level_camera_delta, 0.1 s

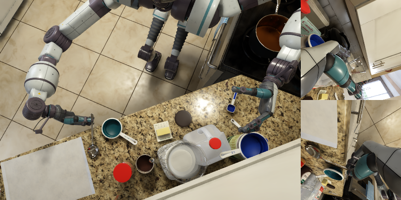R -300 1079 143, 100 0 -7, 0 100 1, 0, tips 22 50 153, 34 66 155, 10 67 154. L 318 762 141, -97 -16 -21, -19 -11 98, 119, tips 21 14 152, 30 -130 154, 6 -130 154. Camera 1101, 0 98 22, 100 0 0

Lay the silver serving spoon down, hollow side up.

R508460499503501500500t503522490i497488496m499489495 L500500500
